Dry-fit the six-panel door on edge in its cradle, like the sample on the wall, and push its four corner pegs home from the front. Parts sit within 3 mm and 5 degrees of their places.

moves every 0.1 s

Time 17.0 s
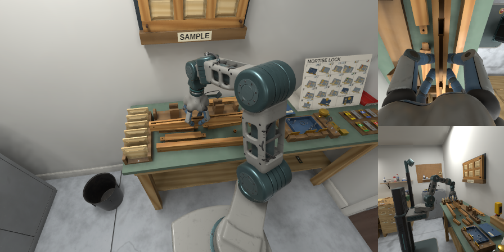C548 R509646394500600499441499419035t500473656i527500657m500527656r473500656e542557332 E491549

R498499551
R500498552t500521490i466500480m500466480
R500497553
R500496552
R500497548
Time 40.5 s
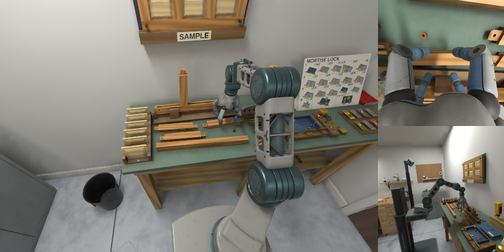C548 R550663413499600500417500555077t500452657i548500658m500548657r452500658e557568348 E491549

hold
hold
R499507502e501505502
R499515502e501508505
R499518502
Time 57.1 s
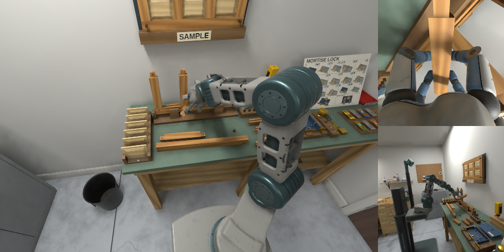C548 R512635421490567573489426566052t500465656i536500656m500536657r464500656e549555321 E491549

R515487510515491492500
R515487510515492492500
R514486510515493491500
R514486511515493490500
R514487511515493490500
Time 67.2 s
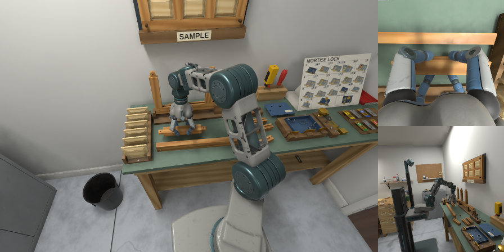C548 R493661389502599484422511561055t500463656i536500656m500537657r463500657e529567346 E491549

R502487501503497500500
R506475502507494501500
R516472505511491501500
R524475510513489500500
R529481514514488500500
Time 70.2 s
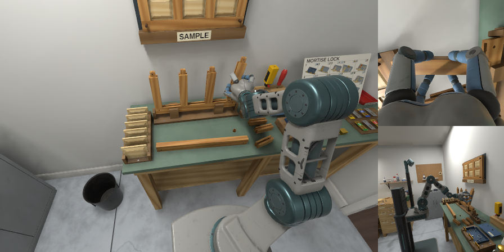C548 R561622436499517598420558489055t500463656i536500656m500537657r463500657e567559322 E491549

R507496508514498489500m499464483
R503502506512499491500m499465483e498516519
R501508503508500494500t500521492m499465483
R501511500504500497500m499464483
R500508500m499464483
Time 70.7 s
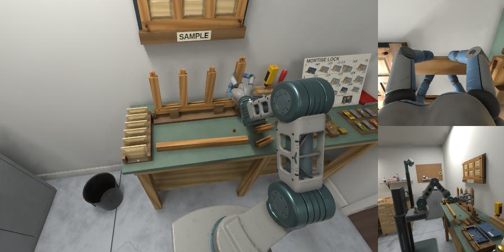C548 R563623439499500600429570499055t500463656i536500656m500537657r463500657e566566331 E491549

R500503500501500500500m499464482r536501482
Rm499464482
Rm499465482
Rm499465483
R500501501m499465483
R500504501m499465483
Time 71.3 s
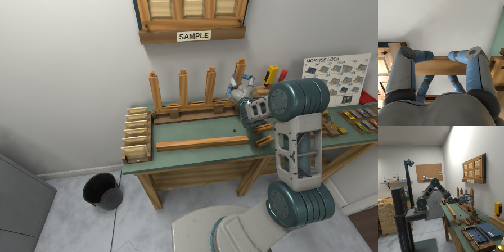C548 R563625439498499600429571500055t500463656i536500656m500537657r463500657e565567333 E491549

R500506500m499465482
R500507500m499465482
R500509500m499465482
R500511500m498465483
R500516500499500500500m498465483
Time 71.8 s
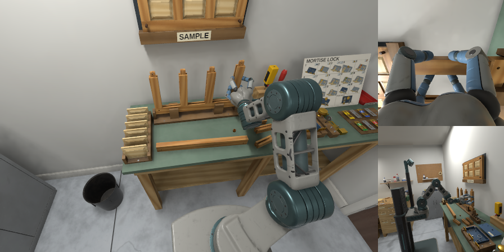C548 R563627439498498600429571500054t500463656i536500656m500537656r463500657e564569336 E491549

R500521501m498465483
R500510502t500522491m500466484r535500483
R500501499
R500501500
hold
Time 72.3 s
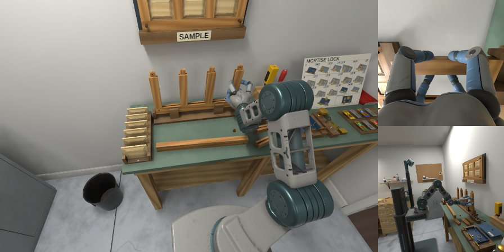C548 R563633439498499600429571499054t500464656i536500656m500537656r463500657e563572339 E491549

Rt500517494i474500489m500473489r527500489
Rt500506498i491500497m500491497r510500497
Rt500499500i501500500m500501500r499500500
Rt500497500i503500500m500503500r497500500
Rt500495500i505500500m500505500r495500500
Rt500493500i507500500m500506500r493500500
Rt500493501i507500501m500507501r493500500
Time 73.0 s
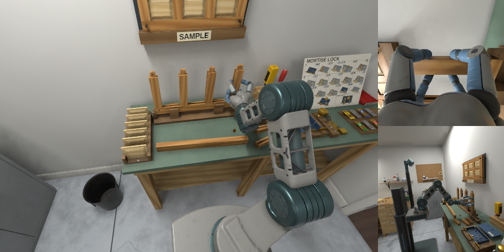C548 R563633439498499600429571499066t500458656i542500657m500542657r458500657e563572339 E491549

Rt500496501i504500501m500504501r496500500
R500500498t500499501
R500500486
R500500475499500500500t500505500i494500500m500494500r505500500
R497499475496500503500t500512500i488500500m500488500r511500500
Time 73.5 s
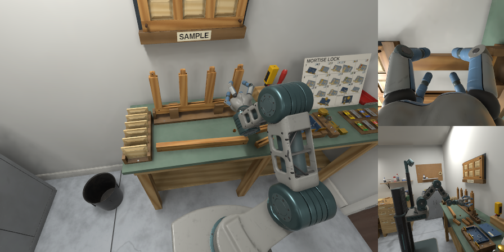C548 R563633433498500600429571499072t500455657i545500657m500546658r454500657e561572335 E491549

R492500481493501507500t500512500i488500500m500488500r511500500
R483503487489501510500t500511500i489500500m500489500r511500500
R474503489487501511500t500503499i494500498m500494498r505500499
R467503490486502512500t500511496i483500494m500482494r517500495
R463503489485503512500t500502499i496500499m500496499r503500499
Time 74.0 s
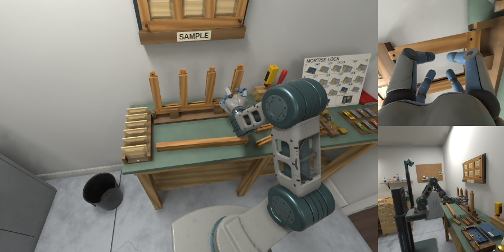C548 R553635425499519598418555488041t500469656i529500656m500529656r469500656e558563325 E491549

R462503488485503512500t500510497i486500495m500485495r514500495
R462503487486504512500t500495502i506500503m500506503r495500502
R461502487486505512500t500504499i494500498m500494498r507500498
R460501486485505511500t500494503i509500504m500510504r493500504e495493486
R460501485485506511500t500497502e495497488
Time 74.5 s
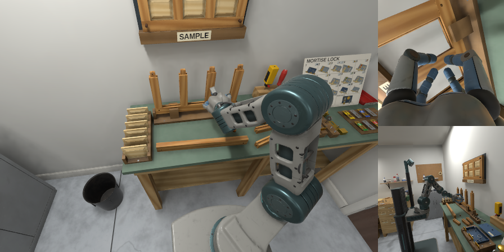C548 R532637418499544590407531483030t500474656i523500655m500523655r476500655e554557316 E491549

R461501483485507511500r493500503e492497494
R460501483486507510500
R460502483486507510500
R461501482485508510500
R460501481485508509500
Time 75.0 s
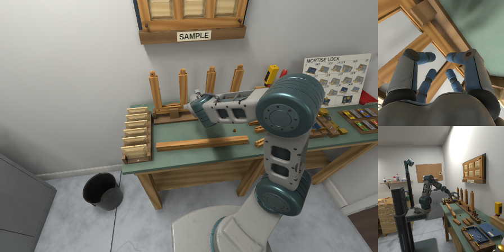C548 R513638409499564577401510490042t500470658i530500658m500530658r470500657e548556315 E491549

R460502480486509508500
R460502479486510508500
R460501478485510508500
R460501477485510507500
R460502476486510507500
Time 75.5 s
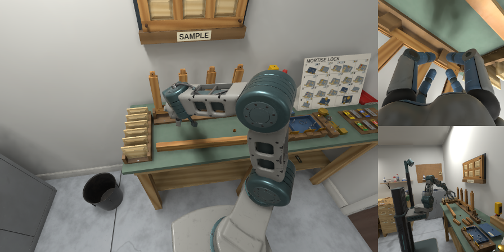C548 R489639395500584555401493510042t500470658i530500658m500531658r470500657e538556319 E491549

R459502475486511506500
R459502473486511505500
R458502472486511505500
R458503470486512505500e473511508
R458503469486512504500
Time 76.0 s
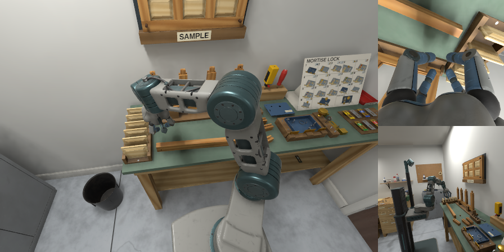C548 R466640379500595531406489533042t500470658i530500658m500531658r470500657e524560323 E491549

R458504468486512503500
R457505468486512503500
R459507469486511502500
R464509471487511502500
R474511480490509501500
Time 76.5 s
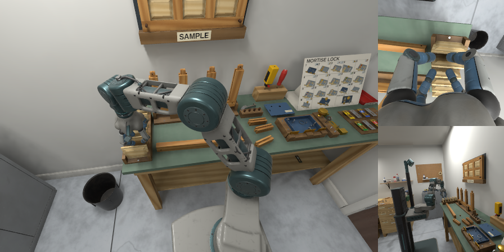C548 R444644361501600507417497555042t500470658i530500658m500531658r470500657e508566327 E491549

R486510489493506501500
R494506496496503501500
hold
hold
hold
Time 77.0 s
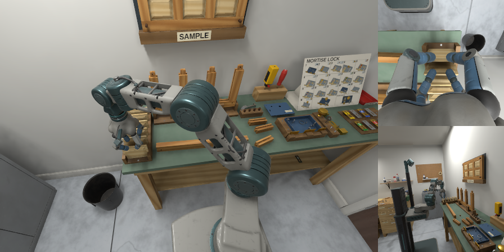C548 R440646358501600501420500560042t500470658i530500658m500531658r470500657e505569329 E491549

hold
hold
R500508500499500501500
R500516499
R500519500
